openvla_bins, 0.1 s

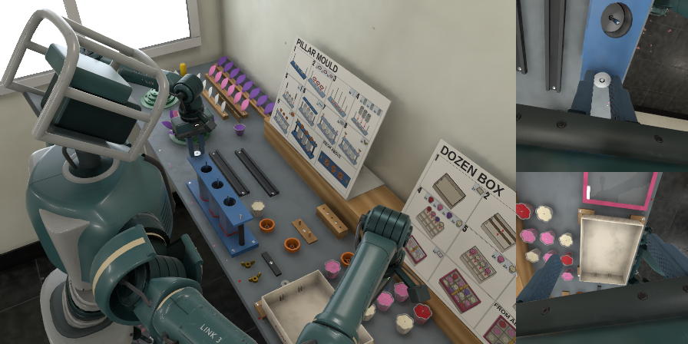R 204 244 869, 2 75 66, -66 50 -55, 110. L -178 -61 1365, 2 75 66, -88 33 -35, 21. Base. Camera 992, -1 -75 -66

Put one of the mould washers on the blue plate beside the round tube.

128 128 128 128 128 128 255 128 129 129 128 128 128 0 128 128 128
